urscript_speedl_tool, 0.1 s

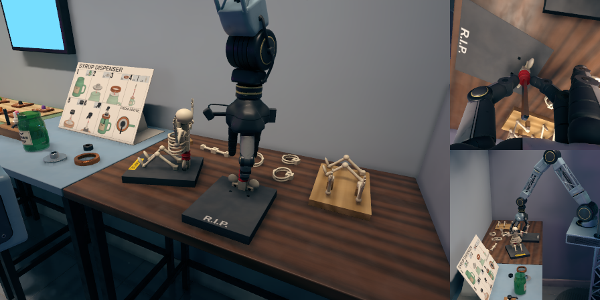R 58 296 607, 1 100 2, 2 -2 100, 19, tips 0 -23 175, 30 102 174, 0 19 177, -30 95 176. Camera 380, 1 38 92, 100 -3 0

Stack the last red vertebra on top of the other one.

speedl(in_tool([0.000, 0.000, 0.000, 0.00, 0.00, 0.00]), a=5)
rq_move(225)
set_thumb([0.000, -0.030, 0.010])
set_index([0.000, -0.010, 0.003])
set_middle([0.000, 0.052, 0.016])
set_ring([0.000, 0.000, 0.000])
